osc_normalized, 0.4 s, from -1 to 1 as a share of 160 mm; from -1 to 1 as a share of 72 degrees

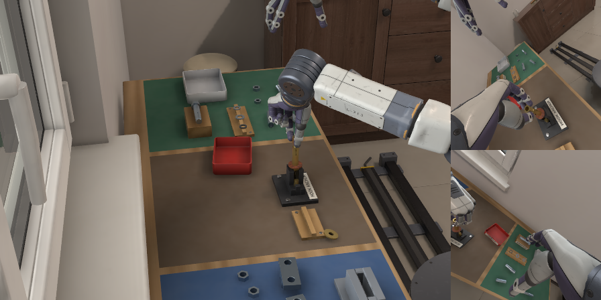R 560 -132 293, 0 0 -100, 100 0 0, 96, tips 15 -12 123, 21 106 124, 4 106 125, -13 107 122, -28 104 102. L 615 103 139, 0 1 -100, 1 100 1, 10, tips 15 -33 125, 24 -57 126, 6 -58 125, -10 -41 66, -21 -39 59. Camera 910 1275 867, -10 -84 -53, -99 14 -3

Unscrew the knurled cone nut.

[0.000, 0.000, 0.000, 0.000, 0.000, 0.000, -1.00, 0.000, 0.000, 0.000, 0.000, 0.000, 0.000, 0.000, 0.000, 0.000, 0.000, 0.000, 0.000, 0.000, 0.000, 0.000, -0.005, -0.002, 0.001, -0.003, -0.003, 0.557, 1.00, 0.009, -0.082, -0.028, -0.006, 0.037, -0.012, -0.006, 0.033, -0.016, 0.000, -0.002, -0.023, 0.003, 0.000, -0.026]
